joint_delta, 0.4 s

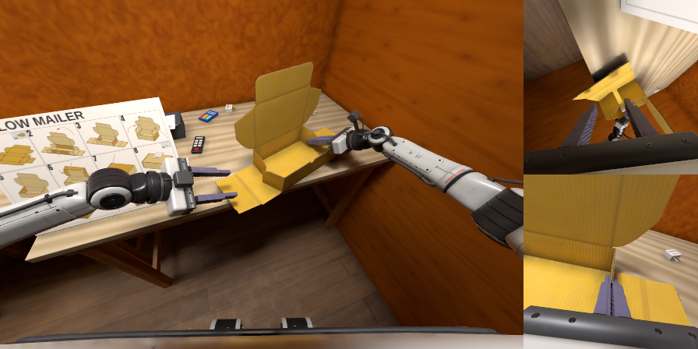R joints 61 39 -68 58 -66 31 -53, 729 -215 833, 65 56 -51, 65 -76 0, 2. L joints 48 65 -67 125 68 -29 -24, 463 91 885, 46 -71 -54, 89 32 33, 60. Torso joints 316. Base. Head -1 49. Camera 147 -1 1282, 66 -1 -75, -1 -100 0

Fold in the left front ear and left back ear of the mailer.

R500497498493499505499498 L455340539390380474740500 B500500500
